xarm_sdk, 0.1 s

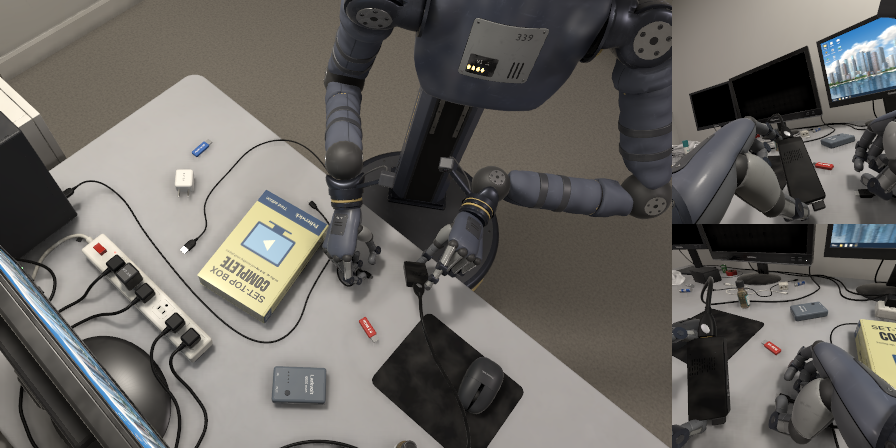R 425 -157 25, 26 57 -78, 92 -40 1, 11, tips 17 28 106, 17 65 108, 6 44 74, -10 40 66, -21 39 60. L 429 -56 71, 60 -52 -61, -74 -6 -67, 61, tips 14 5 124, 15 -97 125, 7 -45 63, -10 -43 56, -22 -42 51. Base. Camera 880 -230 1028, -48 0 -88, -14 99 7
right.set_servo_cartesian([425.2, -157.5, 24.7, 179.0, -38.7, 67.3])
right.set_gripper_position(101)
right.move_thumb(17.1, 28.1, 106.2)
right.move_index(17.4, 65.4, 108.0)
right.move_middle(6.2, 43.6, 74.5)
right.move_ring(-9.9, 40.4, 66.4)
right.move_little(-21.4, 39.0, 60.0)
left.set_servo_cartesian([428.6, -55.5, 70.7, -131.9, -25.0, -110.3])
left.set_gripper_position(540)
left.move_thumb(14.5, 4.9, 124.1)
left.move_index(14.7, -96.9, 125.0)
left.move_middle(6.6, -45.3, 62.8)
left.move_ring(-9.9, -42.8, 55.8)
left.move_little(-22.0, -41.9, 50.9)
base.move(0.0, 0.0, 0.0)

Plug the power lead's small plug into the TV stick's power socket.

right.set_servo_cartesian([425.2, -157.5, 24.5, 179.0, -38.7, 67.3])
right.set_gripper_position(100)
right.move_thumb(17.2, 28.1, 106.2)
right.move_index(17.5, 64.5, 107.4)
right.move_middle(6.0, 43.7, 74.8)
right.move_ring(-10.0, 40.7, 66.0)
right.move_little(-21.1, 39.1, 59.5)
left.set_servo_cartesian([428.6, -55.7, 70.8, -131.8, -25.0, -110.3])
left.set_gripper_position(405)
left.move_thumb(15.1, -28.1, 124.3)
left.move_index(16.8, -65.2, 125.0)
left.move_middle(6.6, -45.4, 62.8)
left.move_ring(-10.0, -43.0, 55.5)
left.move_little(-21.6, -42.0, 51.1)
